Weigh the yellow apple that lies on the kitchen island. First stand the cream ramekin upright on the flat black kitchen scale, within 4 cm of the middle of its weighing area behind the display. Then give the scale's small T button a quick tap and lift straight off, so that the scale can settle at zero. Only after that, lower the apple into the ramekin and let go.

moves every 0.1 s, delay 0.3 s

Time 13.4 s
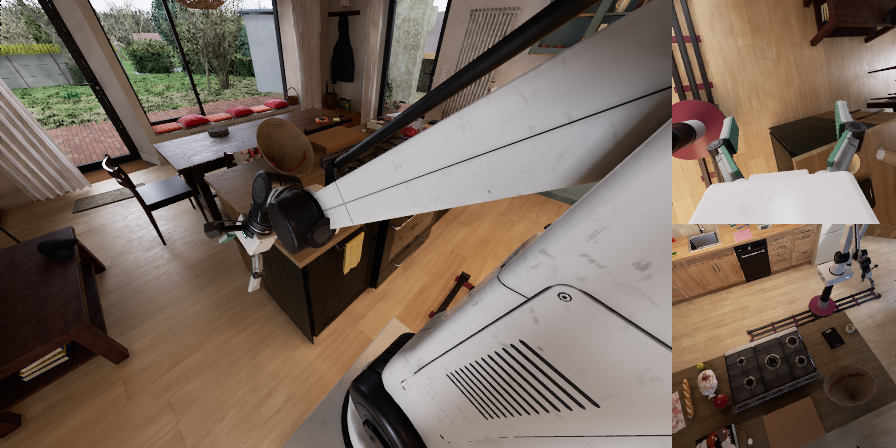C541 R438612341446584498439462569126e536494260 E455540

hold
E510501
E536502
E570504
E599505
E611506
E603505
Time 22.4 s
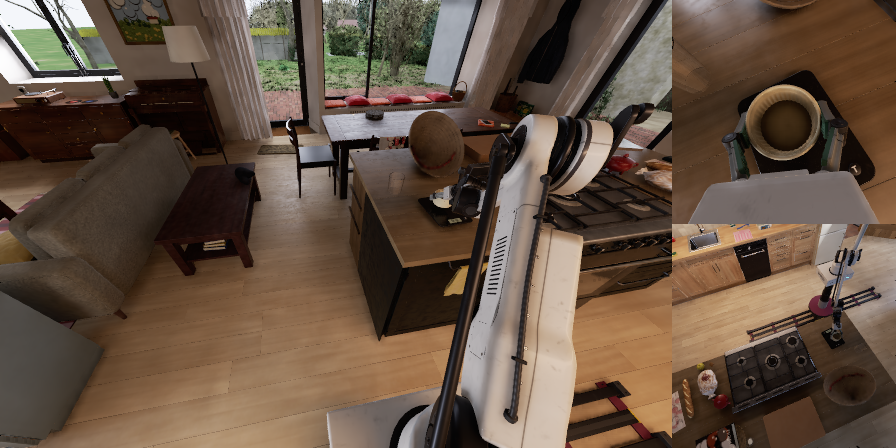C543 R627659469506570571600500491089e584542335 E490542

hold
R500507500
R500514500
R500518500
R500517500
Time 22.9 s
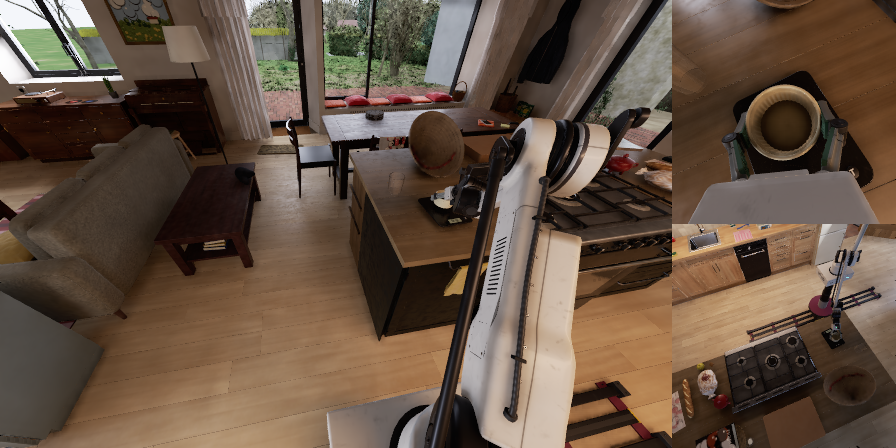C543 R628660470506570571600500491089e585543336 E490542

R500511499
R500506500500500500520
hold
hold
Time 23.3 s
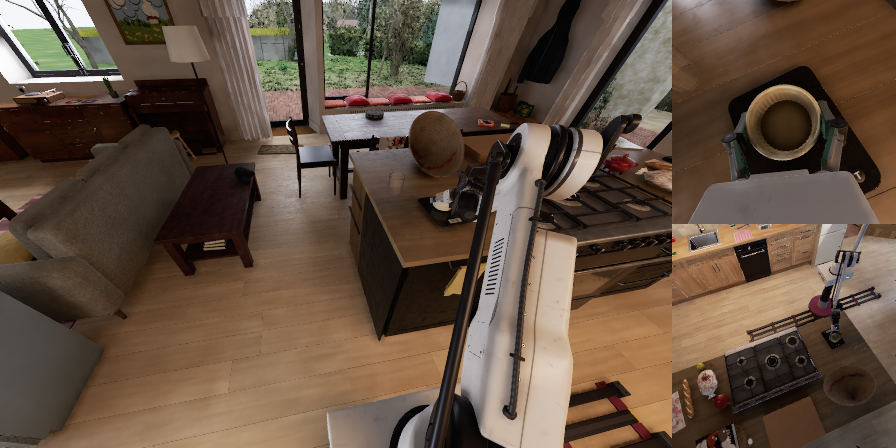C543 R628664470506570571600500491089e585546337 E490542

hold
hold
hold
R499491492
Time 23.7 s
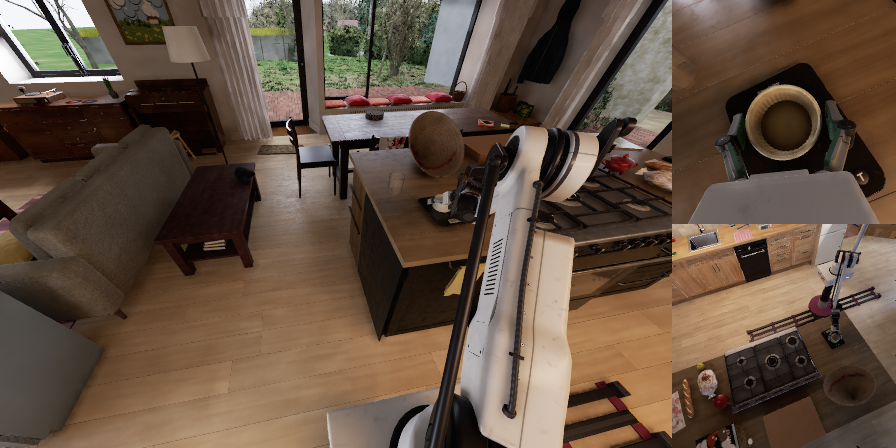C543 R628666470507570571600500491110e586547338 E490542

R499481483
R498467470
R501460461500501500460
R513464455500503500460
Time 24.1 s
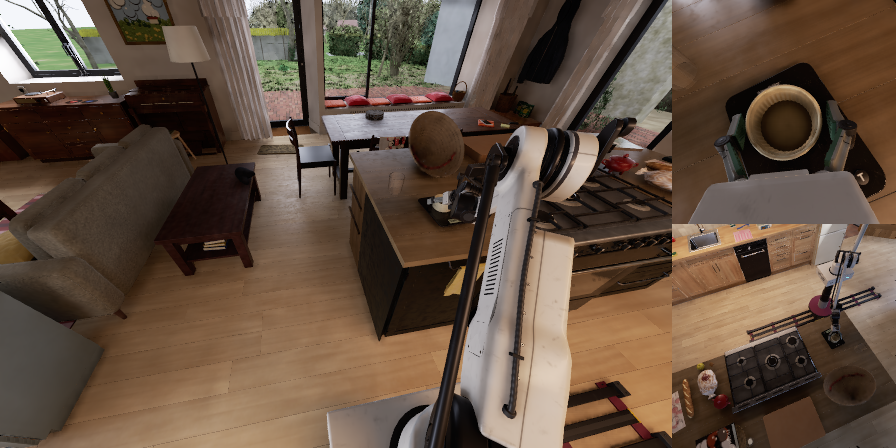C543 R628665470506570571600500491110e586547337 E490542

R527475451500505500460
R542490454500507500460
R549502459501508500460
R544507468501507500460
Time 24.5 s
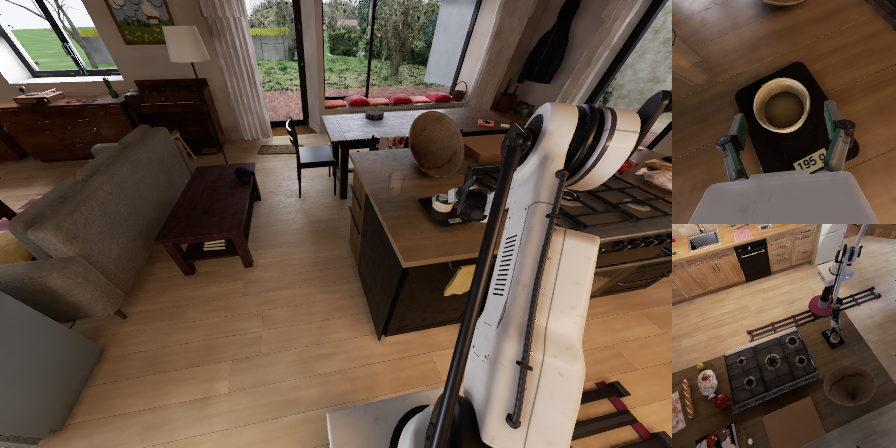C543 R628655460507570571599500490101e584535329 E490542

R535508476500506500460
R522506485500504500460
R511503492500502500468
hold
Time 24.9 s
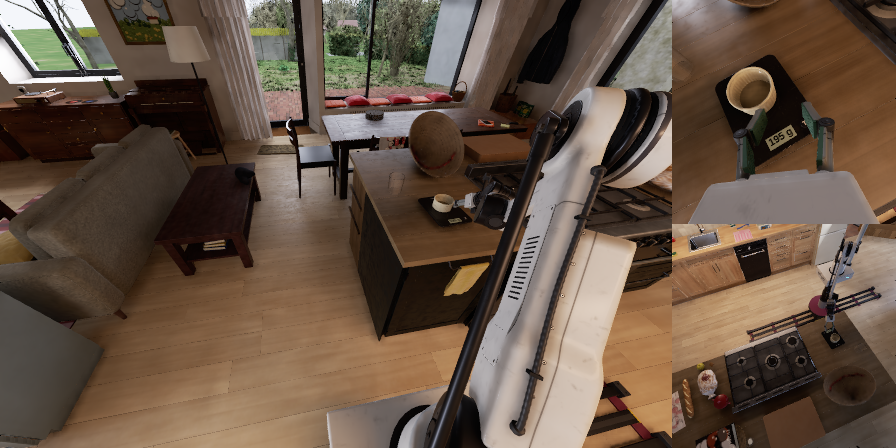C543 R641653446512569571598500482046e589531323 E490542

hold
hold
hold
hold
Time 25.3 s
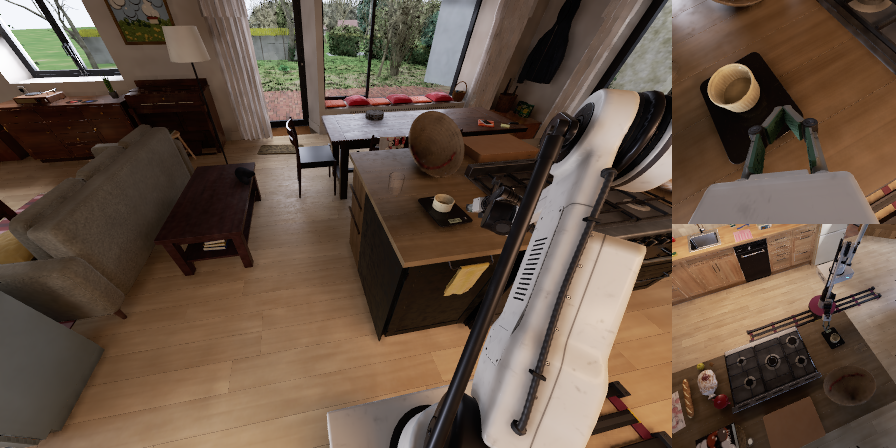C543 R647654443515569571598500479000e591531322 E490542

R502510504
R504520508
R504529509
R504532507
R502529503
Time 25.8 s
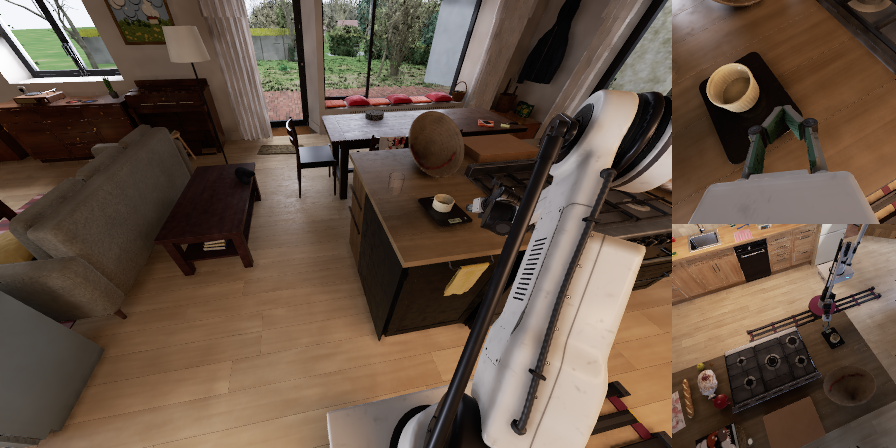C543 R647655443515569571598500479000e592531322 E490542

R501524501
R500516501
R500507500
R500493500
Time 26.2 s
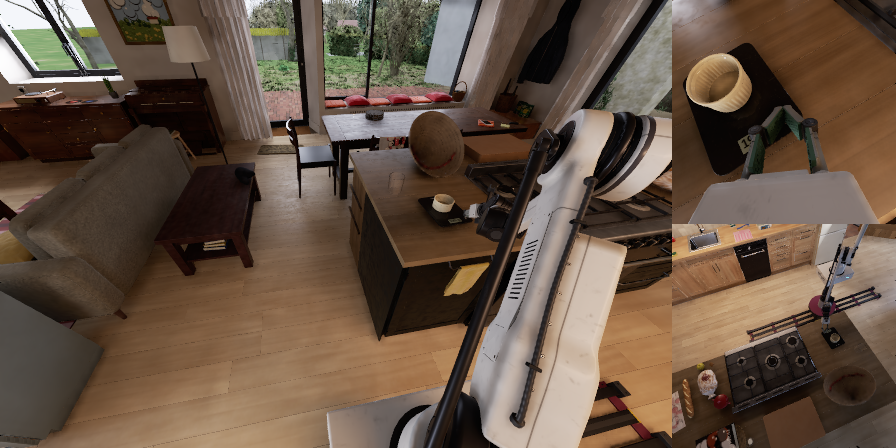C543 R648665445515569571598500479000e594538327 E490542

R500480500
R500465500
R501455500500500500540
R504448500500500500540
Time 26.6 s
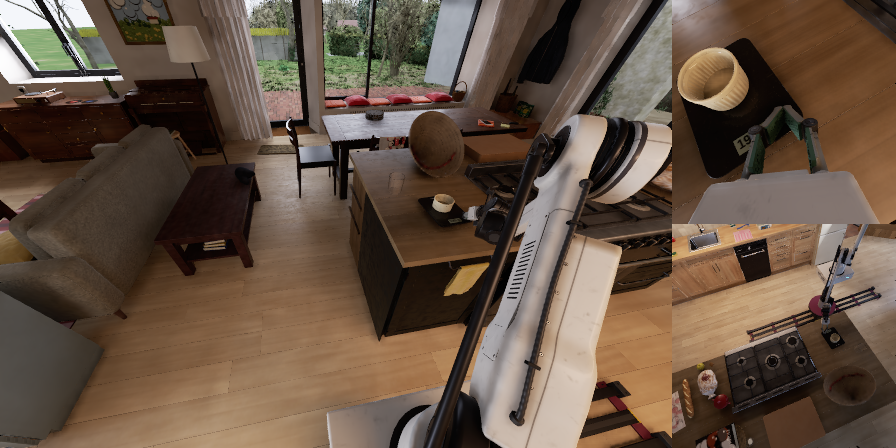C543 R648666445515569571598500479000e595540328 E490542

R508445501500500499540
R511446501500500499540
R512451501500500500540
R511461501500500500540
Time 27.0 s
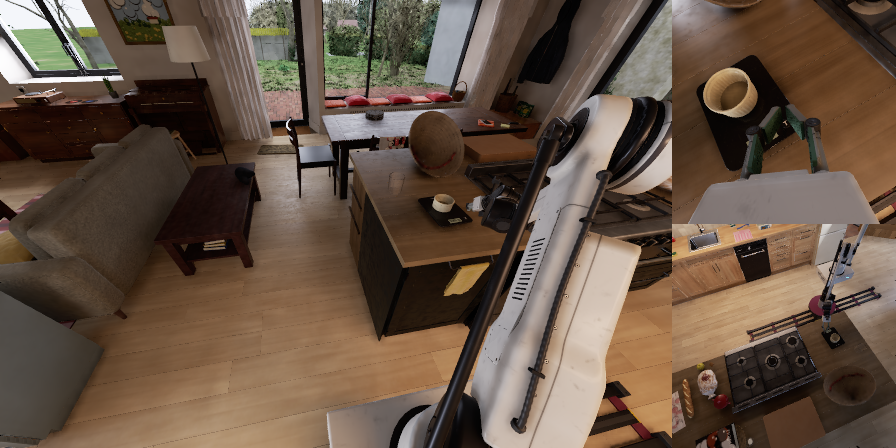C543 R649653445515569571598500479014e592533323 E490542

R508471500501500500535
R505482500
hold
hold
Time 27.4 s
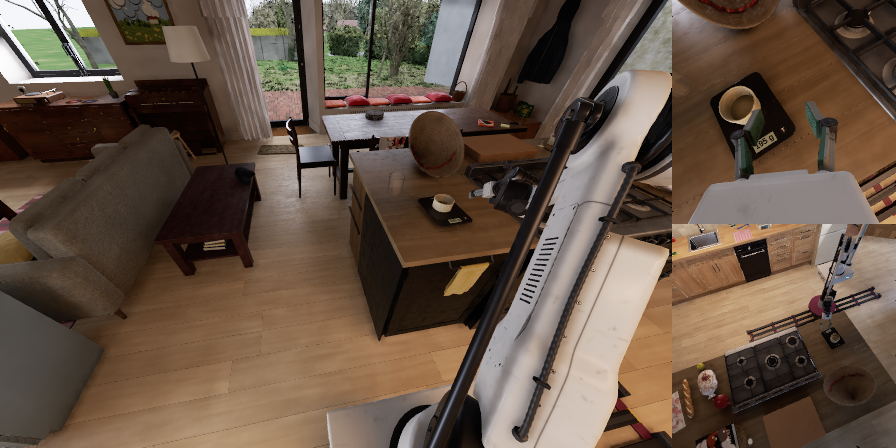C543 R652638446515570570598500479070e590525317 E490542

hold
hold
hold
B500498500
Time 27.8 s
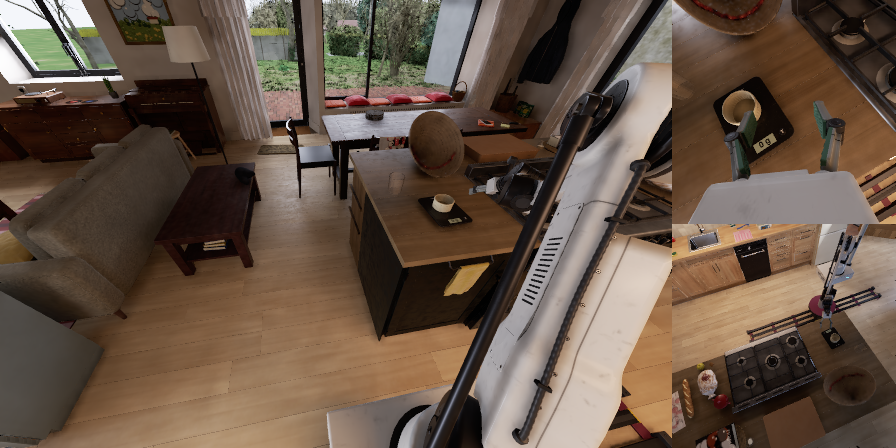C543 R653635446515569571598500479083e589524315 E490542

B500494500
B500488500
B500483500
B500478500
B500474500
B500470500
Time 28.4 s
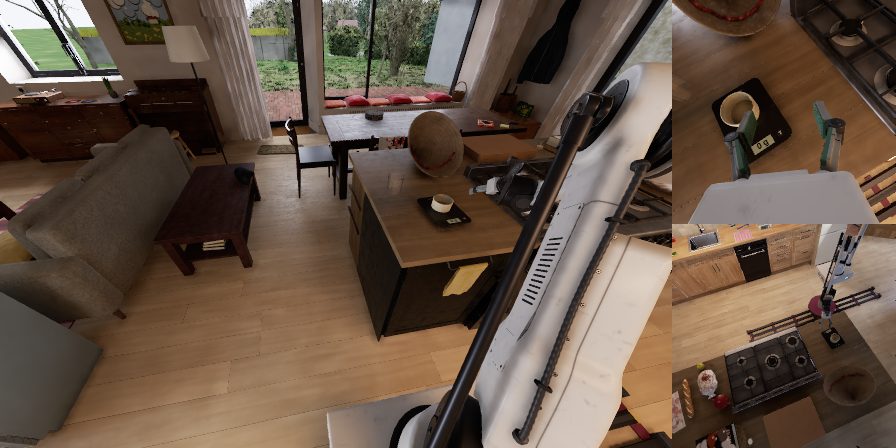C543 R653635446515569571598500479083e589523315 E490542

B500465500
B500461500
B500457500
B500453500
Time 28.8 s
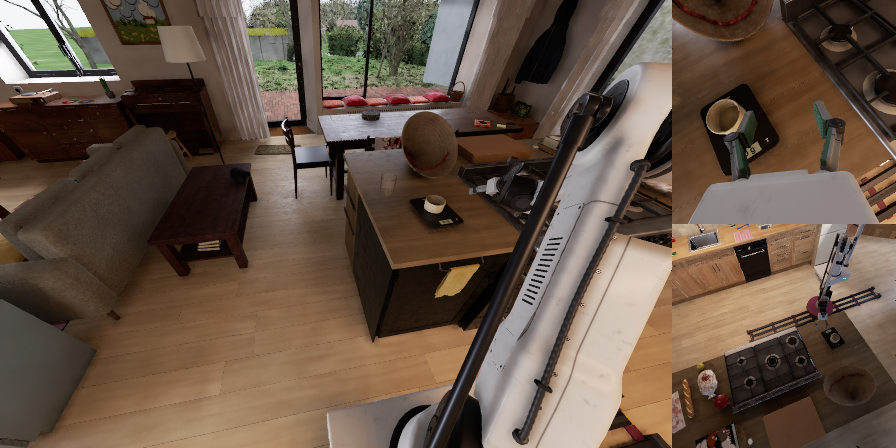C543 R653635446515569571598500479083e589524315 E490542

B500449501
B500445501
B500441500
B500438500
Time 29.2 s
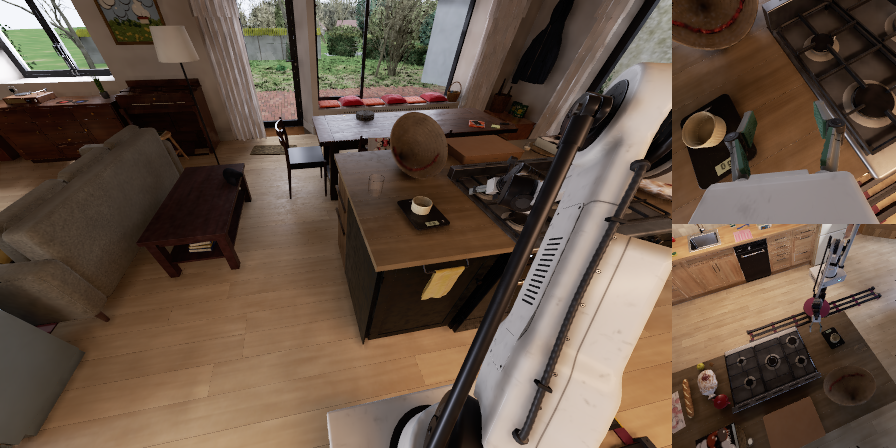C543 R653635446515569571598500479083e589523315 E490542

B500436500
B499433500
B499431500
R501500500 B500428500
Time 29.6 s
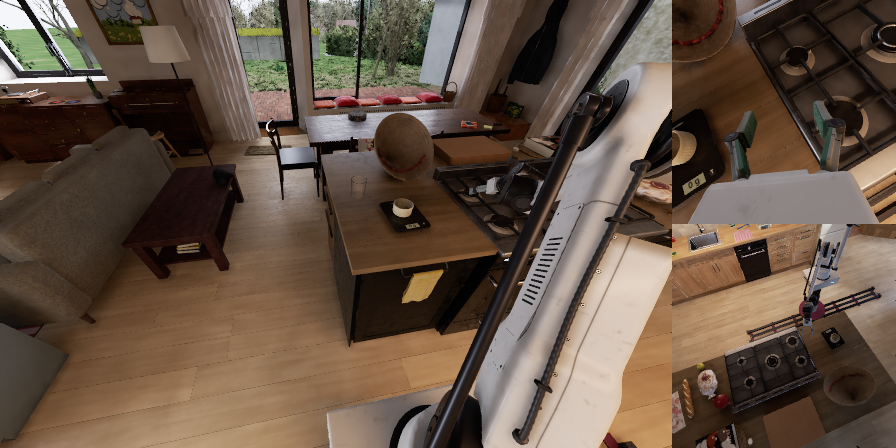C543 R653635446515569571598500479083e589524315 E490542

B500427500
B500425500
B500424500
B500422501
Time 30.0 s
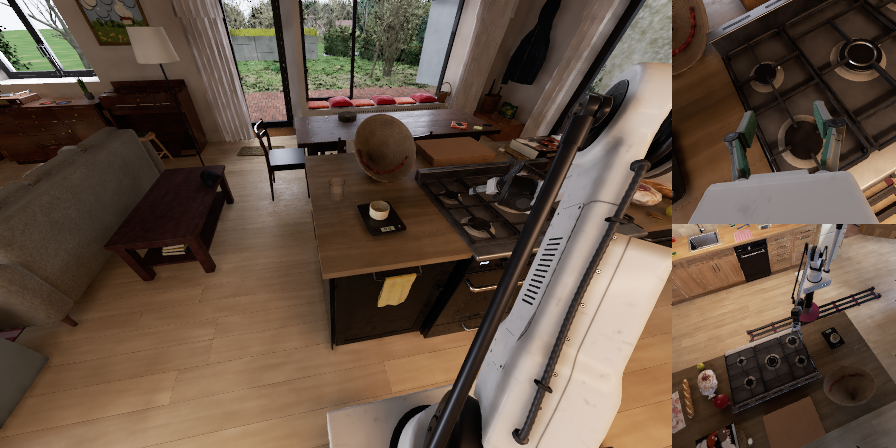C543 R653635446515569571598500479083e589524315 E490542

B500422501
B500422500
B499422500
B499422500
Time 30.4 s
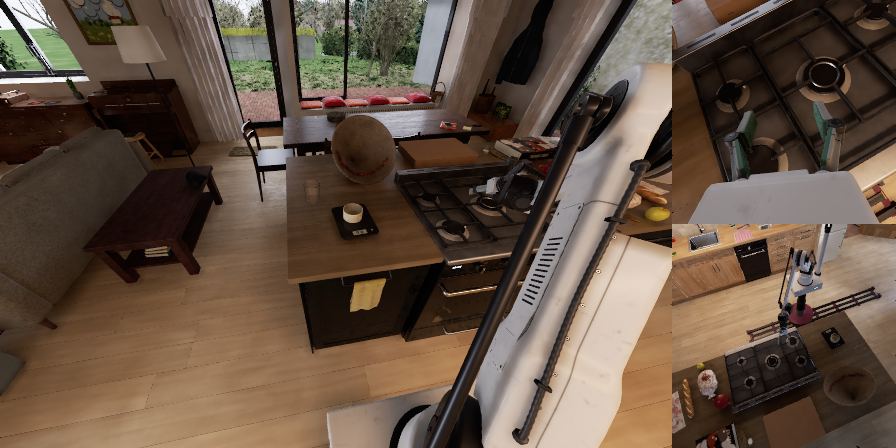C543 R653635446515569571598500479083e589524315 E490542

B500422500
B500423500
B500424501
B500426501
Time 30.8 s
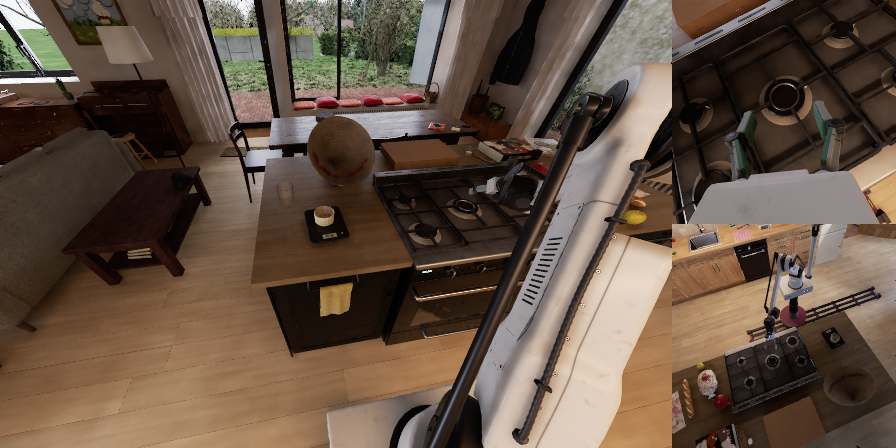C543 R653635446515569571598500479083e589524315 E490542

B499427500
B499429500
B500432500
B500435500
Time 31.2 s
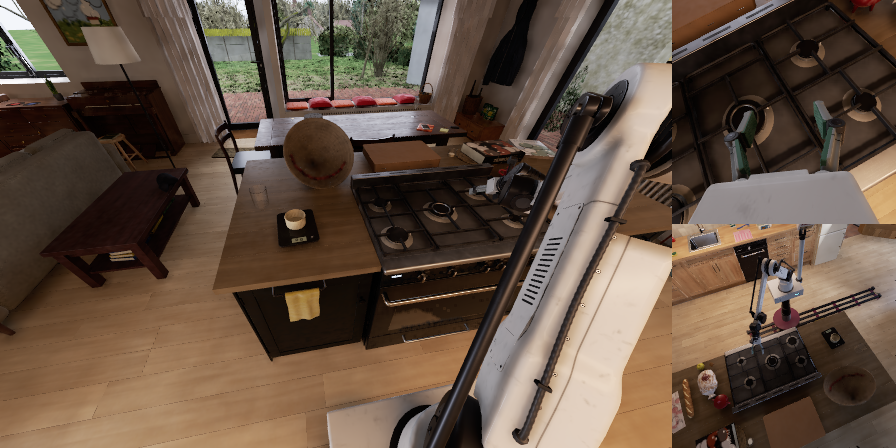C543 R653635446515569571598500479083e589524315 E490542

B500437500
B500440500
B499443500
B499447500
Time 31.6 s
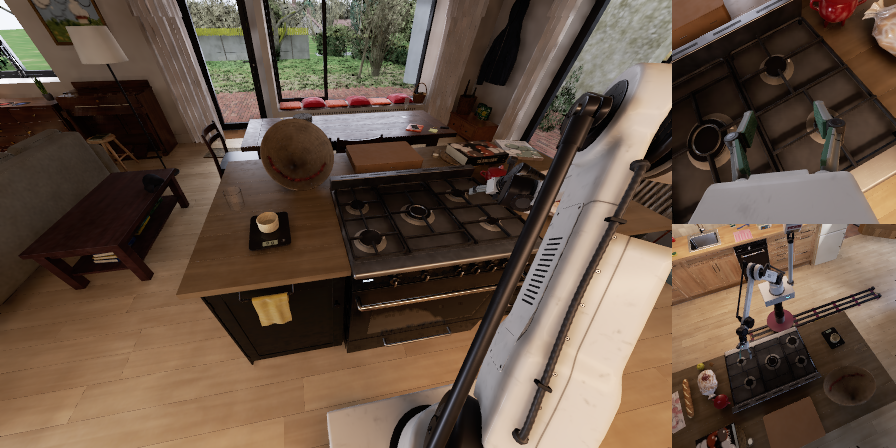C543 R653635446515569571598500480083e589524315 E490542

B500451500
B500455500
B500459501
B500463501
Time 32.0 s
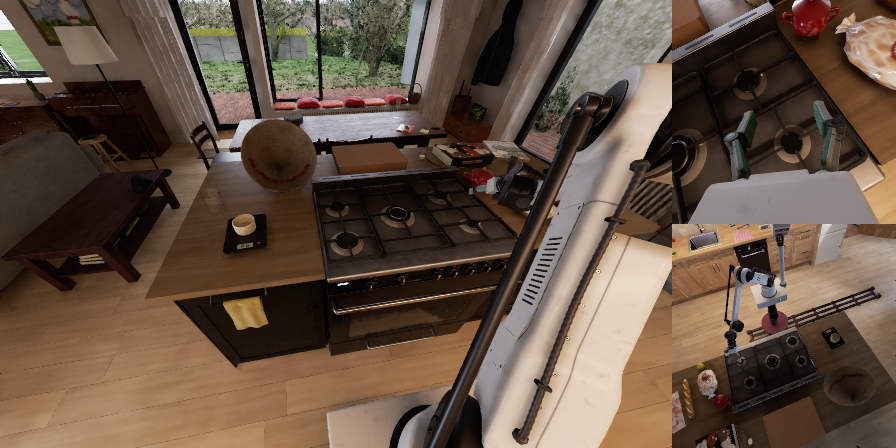C543 R653635446515569571598500479084e589524316 E490542

B500467500
B500472500
B500476500
B500481500
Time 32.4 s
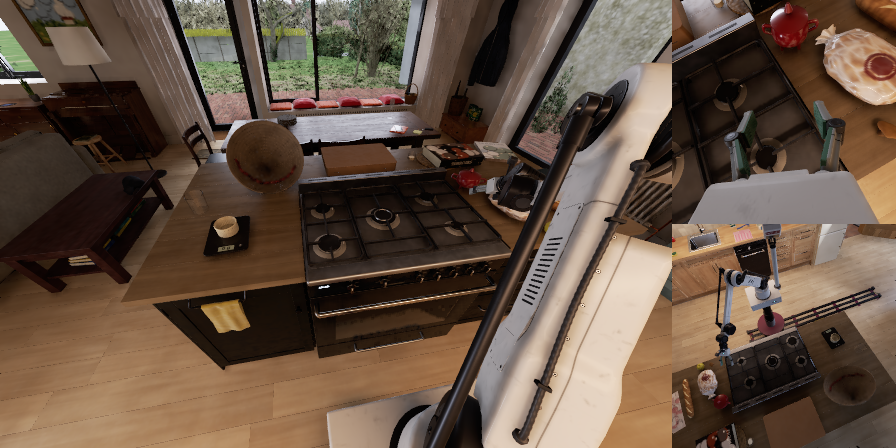C543 R653635446515569571598500480083e589524315 E490542

B500486500
B500491500
hold
hold
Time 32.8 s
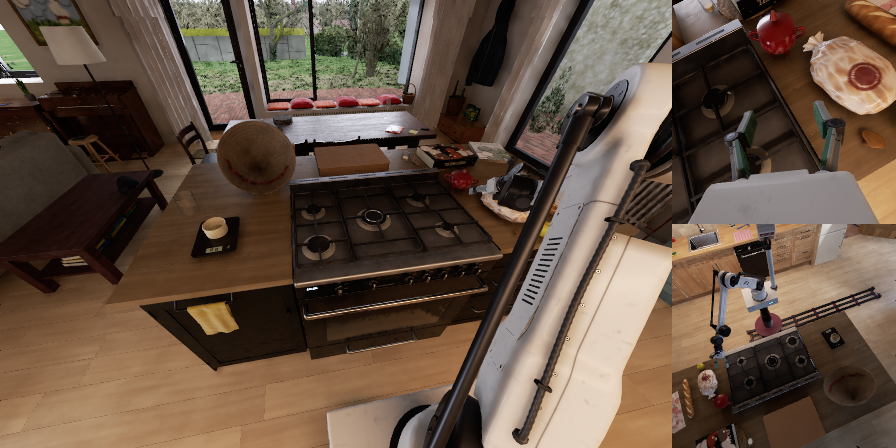C543 R653635446515569571598500479083e589524315 E490542

hold
hold
hold
R509501495
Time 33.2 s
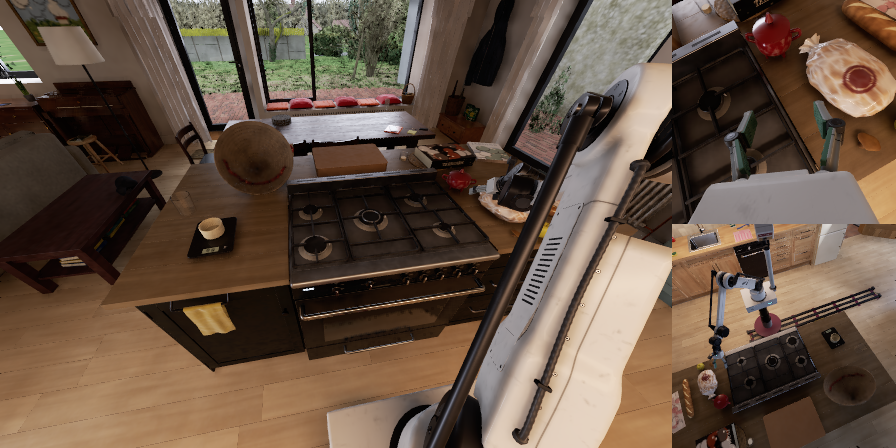C543 R653635446515569571598500480083e589524315 E490542

R520503489
R536505481501500500500
R548507475
R556508471
